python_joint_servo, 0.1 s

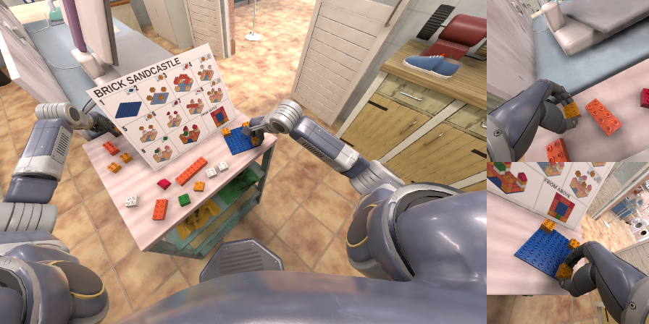R joints 46 54 -77 104 36 -76 34, 519 -135 880, 0 1 -100, 97 23 0, 25, tips 15 27 124, 22 67 125, 6 67 125, -10 43 56, -22 42 51. L joints 49 67 -63 51 48 -55 35, 677 448 872, 14 -21 -97, -83 -56 0, 28, tips 15 -24 125, 24 -67 126, 6 -67 126, -10 -40 66, -21 -40 59. Torso joints 542. Base. Camera 102 -11 1389, 53 -9 -84, -17 -99 0
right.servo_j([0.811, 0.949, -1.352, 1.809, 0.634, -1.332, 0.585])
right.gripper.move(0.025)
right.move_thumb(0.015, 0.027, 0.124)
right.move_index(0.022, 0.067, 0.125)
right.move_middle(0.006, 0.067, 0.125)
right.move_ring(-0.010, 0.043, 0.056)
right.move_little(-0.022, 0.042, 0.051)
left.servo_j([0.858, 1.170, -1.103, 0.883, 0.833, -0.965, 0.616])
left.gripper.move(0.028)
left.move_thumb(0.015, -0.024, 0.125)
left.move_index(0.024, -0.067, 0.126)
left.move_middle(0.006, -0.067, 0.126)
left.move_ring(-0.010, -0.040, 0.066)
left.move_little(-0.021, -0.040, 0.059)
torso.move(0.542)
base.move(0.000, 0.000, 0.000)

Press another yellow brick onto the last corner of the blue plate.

right.servo_j([0.819, 0.930, -1.369, 1.798, 0.618, -1.314, 0.578])
right.gripper.move(0.010)
right.move_thumb(0.020, 0.065, 0.106)
right.move_index(0.020, 0.045, 0.117)
right.move_middle(0.005, 0.047, 0.116)
right.move_little(-0.021, 0.041, 0.051)
left.servo_j([0.854, 1.170, -1.103, 0.878, 0.833, -0.965, 0.616])
left.gripper.move(0.011)
left.move_thumb(0.019, -0.061, 0.109)
left.move_index(0.022, -0.051, 0.120)
left.move_middle(0.005, -0.052, 0.118)
left.move_ring(-0.010, -0.040, 0.063)
left.move_little(-0.021, -0.040, 0.057)
